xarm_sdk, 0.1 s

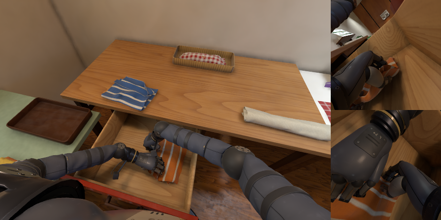R 408 152 653, 1 -31 -95, -1 95 -31, 17, tips 15 32 124, 21 64 125, 4 64 125, -12 63 122, -27 65 109. L 303 108 652, 0 -47 -88, -1 88 -47, 20, tips 15 -29 124, 21 -64 125, 4 -64 125, -13 -64 121, -28 -65 109. Base. Head 15 52. Camera 123 19 1407, 60 16 -79, 26 -97 0
right.set_servo_cartesian([407.5, 152.0, 653.2, -162.1, 0.1, -179.2])
right.set_gripper_position(150)
right.move_thumb(15.3, 31.9, 123.6)
right.move_index(20.9, 63.7, 125.1)
right.move_middle(4.1, 63.9, 124.8)
right.move_ring(-12.4, 63.2, 121.8)
right.move_little(-27.1, 65.3, 109.2)
left.set_servo_cartesian([302.7, 107.9, 651.9, -151.9, -0.3, -179.5])
left.set_gripper_position(179)
left.move_thumb(14.8, -28.7, 124.2)
left.move_index(21.0, -63.9, 125.1)
left.move_middle(4.1, -63.8, 124.8)
left.move_ring(-12.6, -63.5, 121.4)
left.move_little(-27.5, -64.6, 109.4)
base.move(0.0, 0.0, 0.0)
head.move(14.9, 52.0)

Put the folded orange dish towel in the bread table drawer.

right.set_servo_cartesian([407.5, 160.4, 654.0, -162.2, 0.1, -179.2])
right.set_gripper_position(271)
right.move_thumb(15.3, 23.9, 124.7)
right.move_index(20.6, 68.9, 125.0)
right.move_middle(4.1, 68.9, 125.8)
right.move_ring(-12.4, 69.3, 121.8)
right.move_little(-27.1, 71.5, 109.2)
left.set_servo_cartesian([302.9, 119.4, 652.8, -152.0, -0.3, -179.4])
left.set_gripper_position(268)
left.move_thumb(14.8, -23.7, 124.2)
left.move_index(21.0, -69.9, 125.1)
left.move_middle(4.1, -69.8, 124.8)
left.move_ring(-12.6, -70.6, 121.4)
left.move_little(-27.5, -72.6, 109.4)
